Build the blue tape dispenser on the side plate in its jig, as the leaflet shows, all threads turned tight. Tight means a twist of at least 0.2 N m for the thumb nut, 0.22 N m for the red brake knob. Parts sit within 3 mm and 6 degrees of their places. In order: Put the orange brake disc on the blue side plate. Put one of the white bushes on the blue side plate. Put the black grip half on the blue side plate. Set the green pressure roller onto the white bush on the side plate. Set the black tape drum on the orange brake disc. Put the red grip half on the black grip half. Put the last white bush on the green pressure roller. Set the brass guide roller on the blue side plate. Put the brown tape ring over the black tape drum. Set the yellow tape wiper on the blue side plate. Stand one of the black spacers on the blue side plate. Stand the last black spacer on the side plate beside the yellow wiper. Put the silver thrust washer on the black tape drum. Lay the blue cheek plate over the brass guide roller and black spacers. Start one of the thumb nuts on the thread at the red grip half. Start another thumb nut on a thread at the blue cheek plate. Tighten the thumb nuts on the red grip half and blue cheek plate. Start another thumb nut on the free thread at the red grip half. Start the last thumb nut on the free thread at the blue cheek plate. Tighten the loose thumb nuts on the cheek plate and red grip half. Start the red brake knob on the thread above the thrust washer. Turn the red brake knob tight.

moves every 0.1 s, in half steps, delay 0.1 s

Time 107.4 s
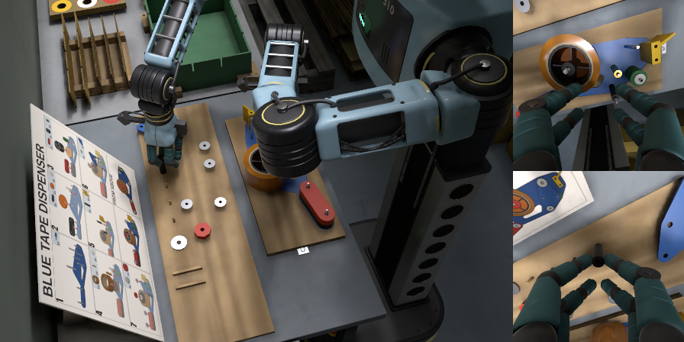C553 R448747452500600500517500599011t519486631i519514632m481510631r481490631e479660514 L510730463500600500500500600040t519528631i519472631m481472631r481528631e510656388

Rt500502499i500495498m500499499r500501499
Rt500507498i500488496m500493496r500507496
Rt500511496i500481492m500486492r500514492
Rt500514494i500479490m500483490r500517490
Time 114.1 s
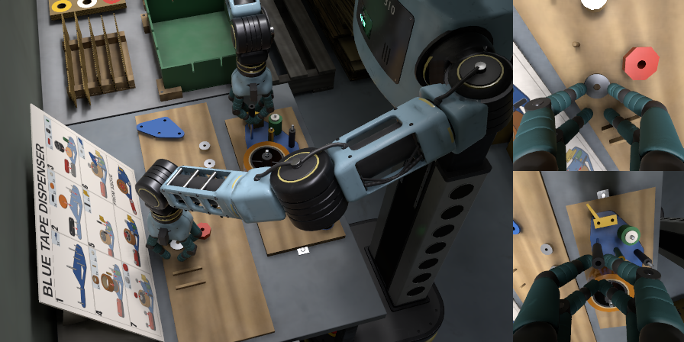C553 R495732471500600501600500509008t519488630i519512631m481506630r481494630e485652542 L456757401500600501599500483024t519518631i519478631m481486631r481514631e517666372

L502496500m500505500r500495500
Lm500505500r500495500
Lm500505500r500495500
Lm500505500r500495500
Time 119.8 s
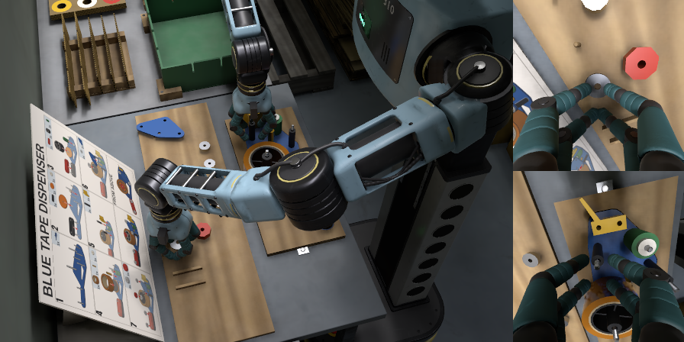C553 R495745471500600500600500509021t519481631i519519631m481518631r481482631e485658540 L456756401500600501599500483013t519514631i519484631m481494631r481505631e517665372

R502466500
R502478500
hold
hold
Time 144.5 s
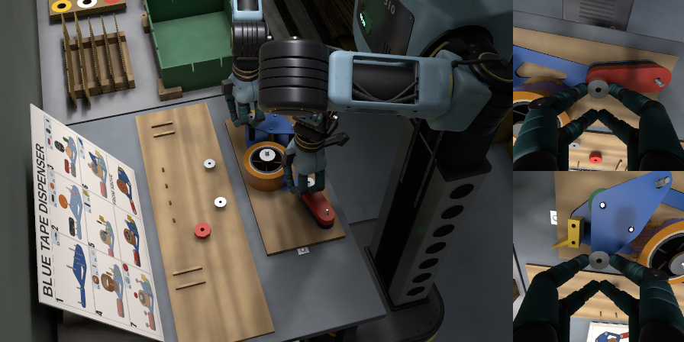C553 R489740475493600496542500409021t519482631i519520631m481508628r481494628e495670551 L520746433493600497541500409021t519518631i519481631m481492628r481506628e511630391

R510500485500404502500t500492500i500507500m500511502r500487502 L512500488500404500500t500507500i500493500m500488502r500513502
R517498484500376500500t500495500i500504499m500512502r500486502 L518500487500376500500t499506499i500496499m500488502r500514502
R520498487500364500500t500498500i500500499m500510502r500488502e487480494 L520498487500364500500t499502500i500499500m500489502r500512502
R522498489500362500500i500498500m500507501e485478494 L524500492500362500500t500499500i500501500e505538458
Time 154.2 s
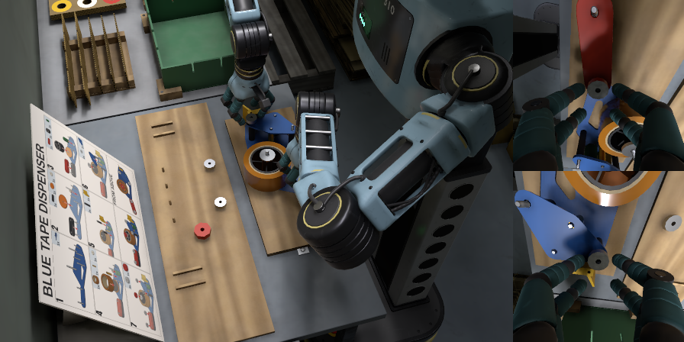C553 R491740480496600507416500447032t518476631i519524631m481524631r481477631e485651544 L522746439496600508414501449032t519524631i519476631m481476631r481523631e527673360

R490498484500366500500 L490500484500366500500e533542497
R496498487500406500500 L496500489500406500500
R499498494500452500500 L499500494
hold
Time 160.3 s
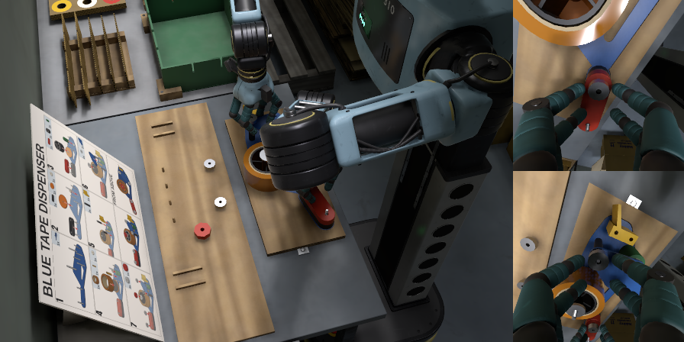C553 R497740473506600494569500572032t518476631i519524631m481523631r481477631e491663550 L528746432507600495569499572031t519524631i519476631m481477631r481523631e513647374

R507498519500360500500e487476490 L507500519500360500500
R503498519500360500500e488478488 L503498521500360500500
R499498518500360498500 L499498518500360500500
R495498517500360500500 L495500517500360500500
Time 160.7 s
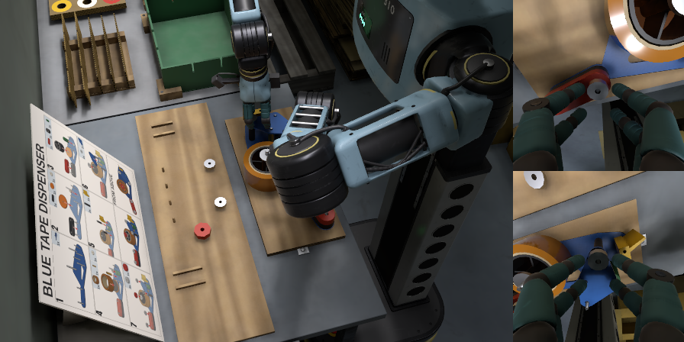C553 R498740477508600501491500600032t518476631i519524631m481523631r481476631e489659548 L529746435509600501492500600031t519524631i519476631m481477631r481524631e516654369

R489500517500360500500 L492500515500360500500
R488500514500360500500 L488500514500362500500
R484500510502360500500e488476486 L484500510500362500500e527544482
R483498505500360500500e486474484 L483500505500360500500e527542484
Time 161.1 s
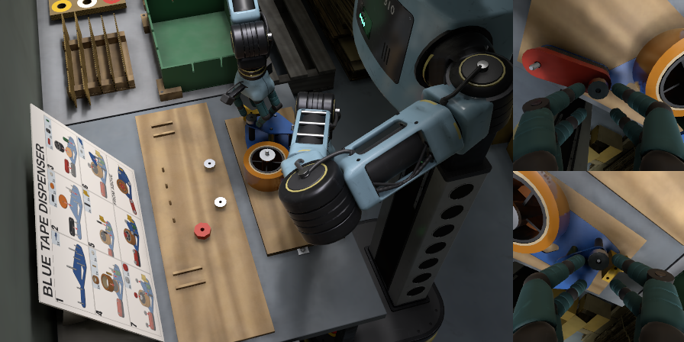C553 R496740480505600506420500559032t518476631i519524631m481523631r481476631e488656547 L527746439505600507420500560031t519524631i519476631m481477631r481524631e521663364

R482498501500360500500e488474484 L482500501500360500500e529542486
R482498497500360500500e490476486 L482500497500360500500e531544487
R483498495500360500500e490476484 L483500493500360500500e532544489
R485500492500360500500 L485500490500360500500e534546491
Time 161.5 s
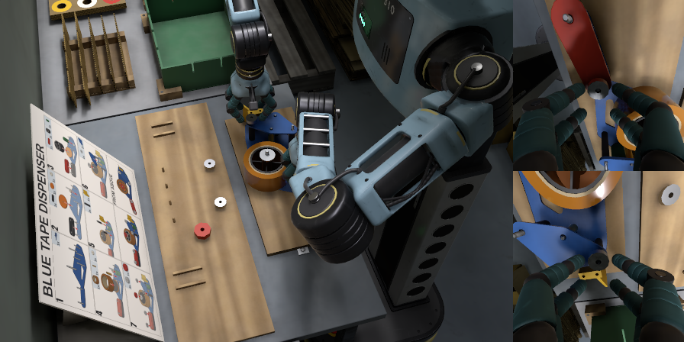C553 R493740481499600508402500479032t518476631i519524631m481523631r481476631e486652544 L523746439499600509402500480031t519524631i519476631m481477631r481524631e526671361

R488500486500360500500 L488500488500360500500e533546493
R490498484500368502500 L490500484500368500500e533542497
R494498489500408502500 L496500489500408500500
L499498494500452502500
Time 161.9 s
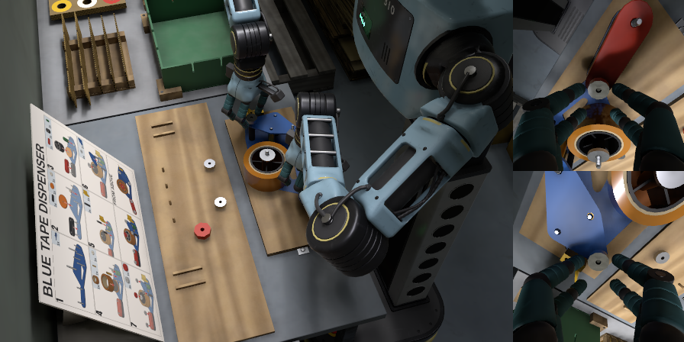C553 R490740478493600504450500413032t518476631i519524631m481523631r481476631e484647542 L520746437493600505449501414031t519524631i519476631m481477631r481524631e532679360

R500500498500486500500
hold
L502500500
Rt500504501i500495500m500496501r500504501 Lt500496500i500505500m500505500r500495500
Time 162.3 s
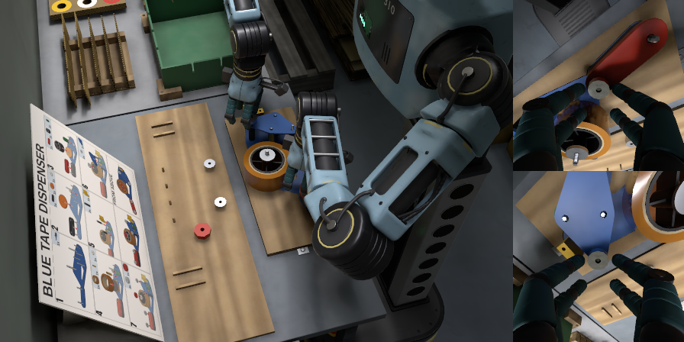C553 R489740478492600502469500405032t518476631i519524631m481523631r481476631e484646541 L520746436492600503469500405031t519524631i519476631m481477631r481524631e533680360

hold
Rt500505500i500495500m500495500r500504500 Lt500496500i500505500r500495500
R504498501t500505500i500495500m500495500r500505500 L502500500500502500500t500496500i500505500m500505500r500495500
R504498501500502500500t500505498i500493498m500493498r500507498 L502500500500504500500t499500500i500501500m500501500r500499500
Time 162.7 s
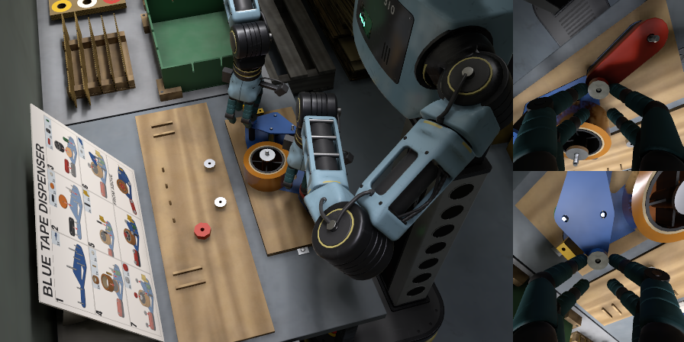C553 R489740478492600502469500405023t518480631i519519631m481519631r481480631e484646541 L520746436492600503468500405023t519520631i519481631m481481631r481519631e533680360

R504498501500508500500t500510496i500485494m500485494r500515494 L502500500500508500500t500495498i500510497m500509497r500491497
R504500503500520500500t500515493i500477489m500479490r500521490 L504498503500520500500t500489496i500518493m500517493r500483493
R507498507500558500500t500515494i500476489m500482491r500518491 L507498507500558500500t500485494i500524489m500522490r500478490
R510498512500598500500t501516494i500476489m500488494r500512494 L510500512500598500500m500515492r500484492
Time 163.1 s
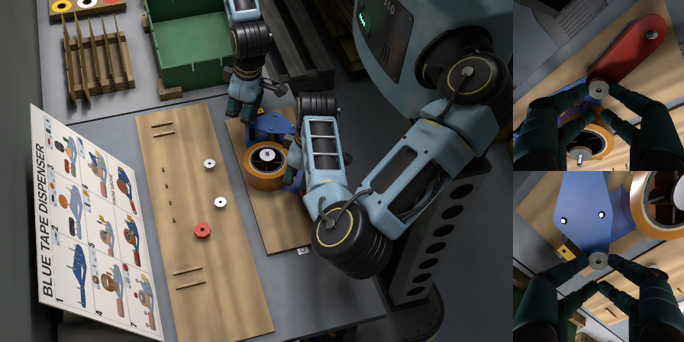C553 R490740478492600503462500408018t518483630i519517631m481505627r481494626e484647542 L520746437492600504461500408019t519518630i519483631m481493627r481507627e533680360

R516498513500626500500 L516500513500626500500t500484494i500524489m500512494r500488494e467456505
R518498511500636500500i500476489 L518498511500636500500e462450508
R521498507500640500500 L521498507500638500500e464450510
R522498503500640500500 L522500503500640500500e468454511
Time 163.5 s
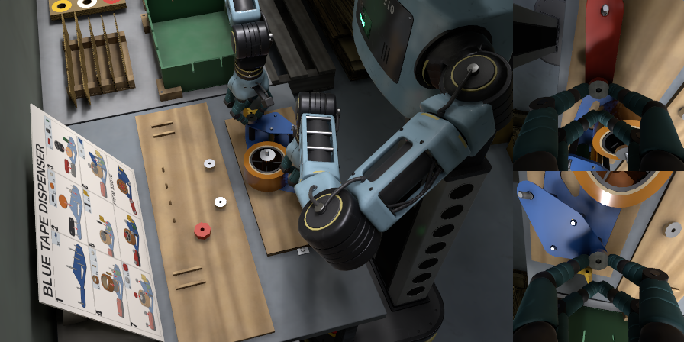C553 R492740481496600507410500457018t519483630i519517631m481505627r481494626e485651544 L522746439497600508409500458018t519517630i519483631m481494627r481506627e528674360

R522500500500640500500 L522500500500640500500e470454511
R523500496500640500500 L521500495500640500500e469452515
R520500491500640500500 L520500491500640500500e469448517
R518500487500640500500 L518500487500640500500
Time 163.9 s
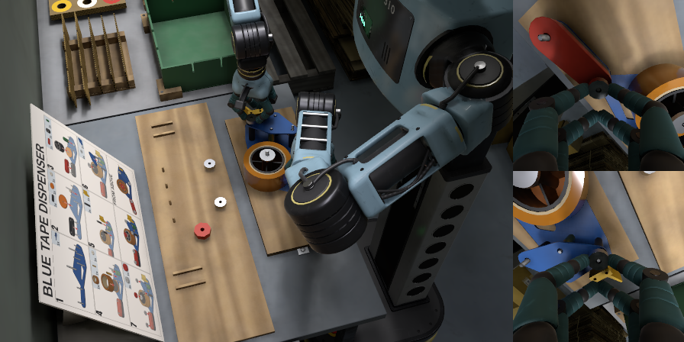C553 R496740481503600508408500540018t519483630i519517631m481505627r481494626e487655546 L526746439504600508408500540018t519517630i519483631m481494627r481506627e523666363

R515500484500640500500 L515500484500638500500
R513500482500640500500e509518509 L511500482500638500500
R507500481500638500500e509516509 L505500481500640500500
R503500480500638500500e509516508 L501500480500640500500
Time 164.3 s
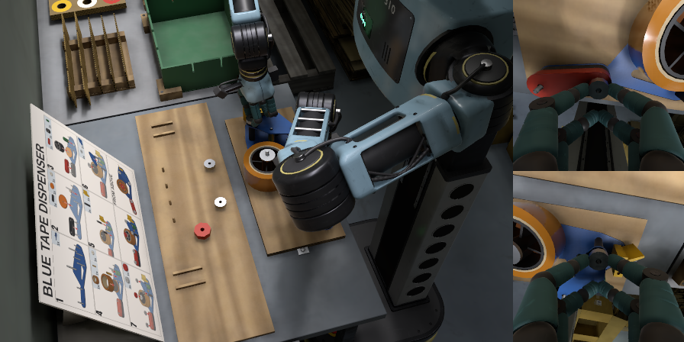C553 R498740478508600503469500595018t519483630i519517631m481505627r481494626e489659548 L529747436508600503469500595018t519517630i519483631m481494627r481506627e518658367

R499500480500640500500e509518506 L497500479500640500500
R497500479500640500500 L495500481500640500500
R493500483500640500500 L491500482500640500500
R488500484500640500500 L486500486500640500500e484454534
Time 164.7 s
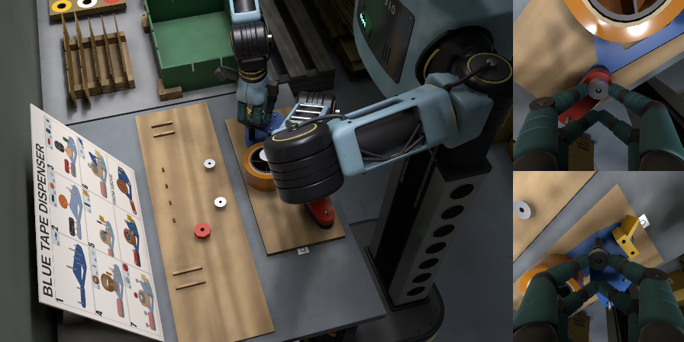C553 R498740474507600496550500587018t519483630i519517631m481505627r481494626e490662549 L528747432507600496551500586018t519517630i519483631m481494627r481506627e514650372

R486500488500640500500 L483500489500640500500e486456538
R485500492500640500500 L483500493500640500500e487456541
R482500497500640502500 L480500497500638500500e489456541
R482500501500640502500 L482500501500638500500e491458543
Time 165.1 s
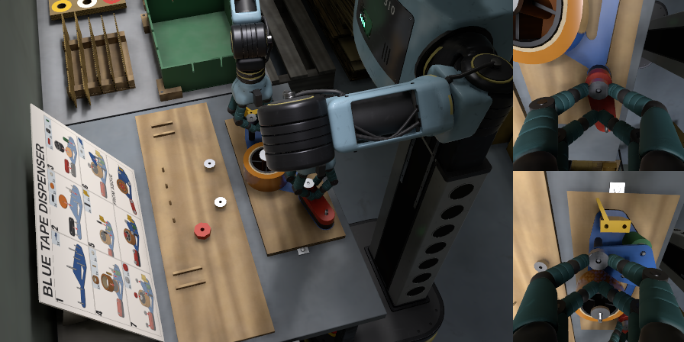C553 R495740472502600492598499520018t519483630i519517631m481505627r481494626e492666550 L525747430502600492598500519018t519517630i519483631m481494627r481506627e512642378

R483500505500640502500t499515494i501475489 L481500505500640500500e493458543
R485500508500640500500i501475489 L482500509500640500500e495458544
R488500512500640500500i501475489 L486500514500640500500e498460550
R490500513500632500500i501476489 L489500517500632500500
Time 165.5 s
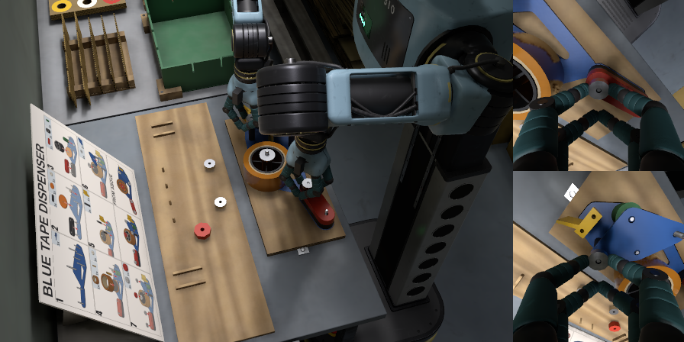C553 R491740473495600493580500440018t518483630i519517631m481505627r481494626e494669551 L522747431495600493580500440018t519517630i519483631m481494627r481506627e511635386

R494500509500592502500i501476489 L494500511500592500500
R499500506500548502500 L499500506500548500500
L502500502
hold
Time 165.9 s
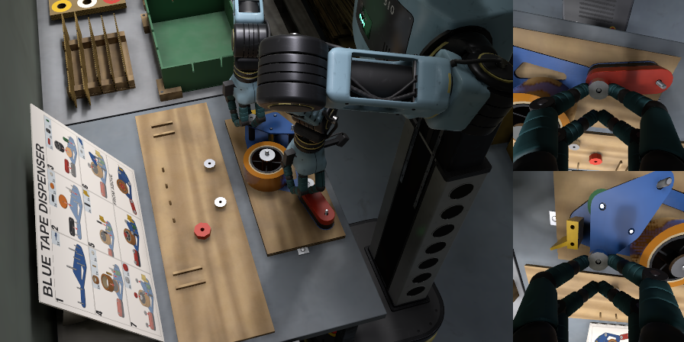C553 R490741475492600497540500409018t518483630i519517631m481505627r481494626e496672551 L520747433493600497540500408018t519517630i519483631m481494627r481506627e511630392

R502500498500500500500
Rt501512496i501481492m500492496r500509496 Lt500489496i500519492m500509496r500491496
Rt500504499i500494498m500497499r500503499 Lt500496499i500507498m500503499r500497499
R502498498500498500500t500499500i500501500m500501500r500499500 L502500500500498500500t500501500i500499500m500499500r500501500
R502498498500494500500t500497500i500503500m500503500r500497500 L504500499500494500500t500503500i500497500m500497500r500503500
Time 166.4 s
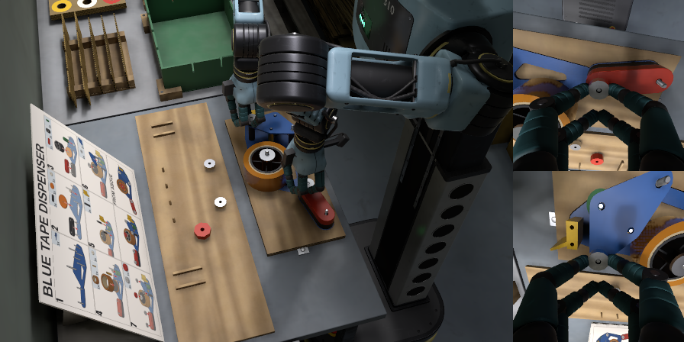C553 R490740475492600497540500408019t518482631i519517631m481505627r481493627e496672551 L520747433493600497539500408019t519518630i519483631m481494627r481506627e511630393

R505498497500482500500t500495500i500505500m500505500r500495500 L505500497500482502500t500504500i500495500m500495500r500505500
R507500493500444500500t500494500i500506500m500512502r500490502e492486497 L508500491500444502500t500506500i500494500m500489502r500511502
R512500488500402500500t501497500i500504500m500513503r500488503e488480496 L512498488500402500500t500504500i500496500m500488503r500512503
R516500486500374500500m500511503r500490503e486478496 L516498486500372500500t500501500m500489503r500511503
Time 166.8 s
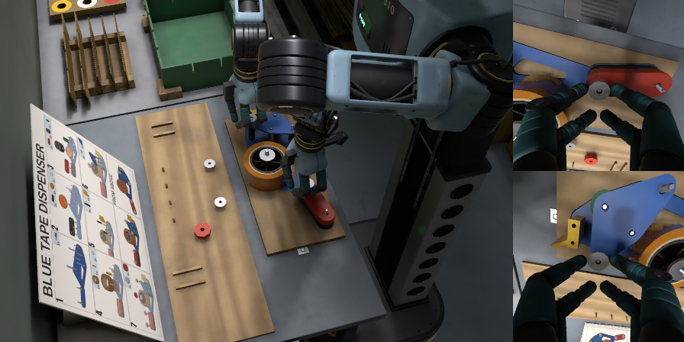C553 R490740474493600496551500414029t518477631i519522631m481511627r481488627e496671551 L520747433493600496551500414028t519523630i519478631m481489628r481511628e510631391

R518498487500364500500m500507502r500493502e486480496 L518500487500362500500m500493502r500507502
R522498491500360500500m500505501e488482496 L522500491500360500500m500495501r500505501
R523498496500360500500m500503501r500497501e489482494 L523500496500360500500t500500501m500497501
R522498502500360500500e489480494 L524500500500360500500
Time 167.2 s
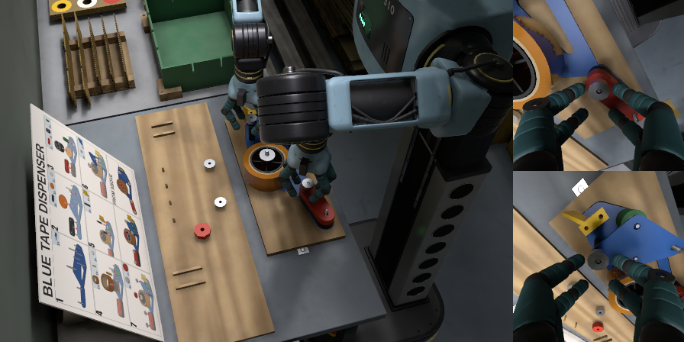C553 R493740472498600492597500476032t519476631i519524631m481522630r481478630e494667551 L523747431498600492597500476031t519524630i519476631m481478630r481522631e511638383

R521498505500360500500e489480494 L521500505500358500500
R521498509500360500500e489480494 L521500509500358500500
R518498511500360500500e487480492 L518500513500360500500
R514498514500360500500 L516498515500360500500
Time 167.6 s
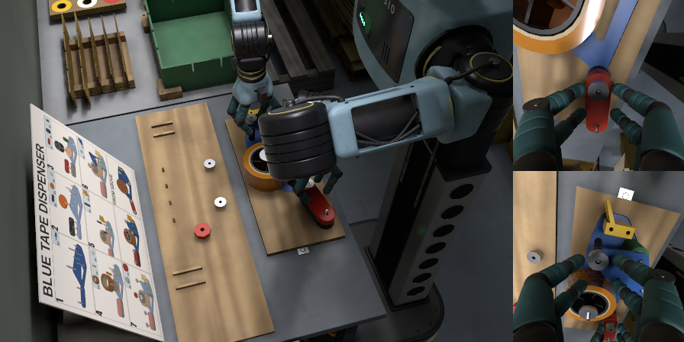C553 R496740473505600493582500557032t519476631i519524631m481524631r481477631e492664550 L527747431505600493582499558032t519524631i519476631m481476631r481523631e513645376

R511498518500360500500 L512498516500360500500
R507500519500360500500 L507500517498358500500
R503500519500358500500 L503500521500358500500e521544473
R497498518500358500500 L497500520500358500500e520540477
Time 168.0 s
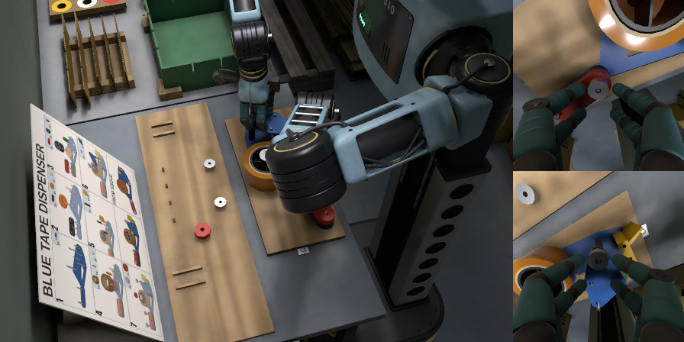C553 R498740476508600499512500599032t519476631i519524631m481524631r481477631e490661549 L529746434509600499511500599032t519524631i519476631m481476631r481523631e516653369

R495498519500360498500 L493500519500360500500
R491498517500360500500e488474488 L490500515500360500500
R488498514500360500500 L488498514500360500500
R484500510500360500500 L484498510500358500500
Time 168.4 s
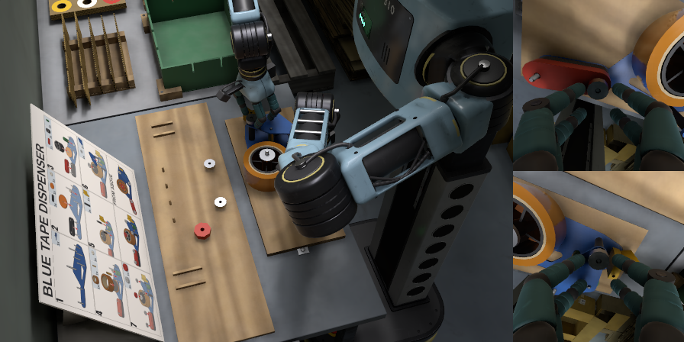C553 R497740479507600505433500575032t519476631i519524631m481524631r481477631e488657547 L528746438507600506432500573032t519524631i519476631m481476631r481523631e519661365

R483500505502360500500 L483500505500358500500
R482500501500360500500 L482500501500360500500e531546485
R482498497500360500500 L482500497500360500500e530544489
R481498493500360500500 L483500493500360500500e530542491
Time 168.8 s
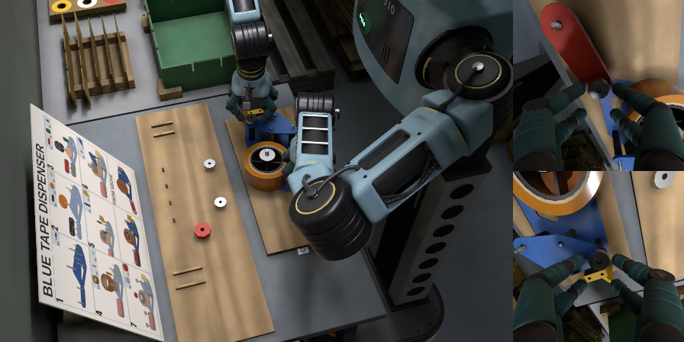C553 R494740481500600508400500499032t519476631i519524631m481524631r481477631e486653545 L524746439500600509400501497032t519524631i519476631m481476631r481523631e525669361

R483498489500360500500e489470482 L485500490500358500500e532544493
R488498486500360500500 L488500486500358500500e533544495
R490498484500368500500 L492500485500366500500
R496500489500406500500 L496500487500406502500
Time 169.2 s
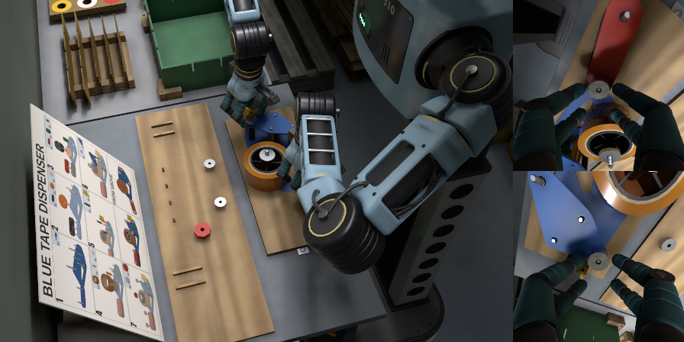C553 R490740479494600505435500424032t519476631i519524631m481524631r481477631e485649542 L521746438494600506437501422032t519524631i519476631m481476631r481524631e530677360

R499500494
hold
L502498500500498500500
hold
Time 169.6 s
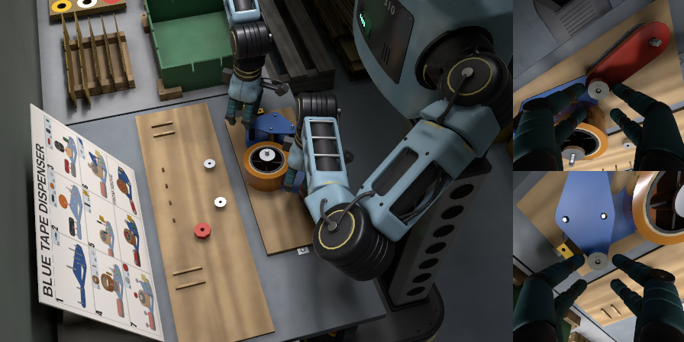C553 R489740478492600502471500404032t519476631i519524631m481524631r481477631e484646541 L520746436492600503473500404032t519524631i519476631m481476631r481524631e534681360

hold
Rt500504500i500496500m500495500r500505500 L502500500t500494500i500505500m500505500r500496500
hold
Rt500504500i500496500m500495500 Lt500494500m500505500r500496500
R502498502500502502500t500504500i500496500m500495500r500505500 L502500500500502500500t500496500i500505500m500505500r500496500
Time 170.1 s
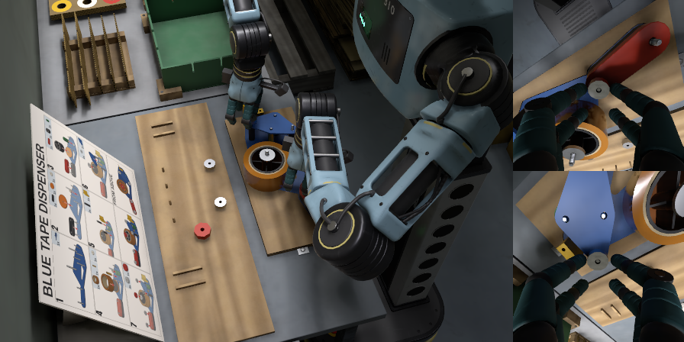C553 R489740478492600502470500404027t519479631i519522631m481521631r481480631e484646541 L520746436492600503473500404025t519520631i519479631m481479631r481521631e534681360

R502498502500508502500t500504500i500496500 L502500500500508500500t500499499r500496500
R504500503500520500500t500501500i500499500m500499500r500501500 L504500503500520500500t500493497i500508497m500508497r500493498
R507500507500554500500t500505498i500491497m500491497r500508497 L507500507500556500500t500487495i500517493m500516493r500485494
R508500511500590500500t500511496i500482493m500483493r500517493 L508500511500592500500t500483493i500524489m500521489r500480490e475468504
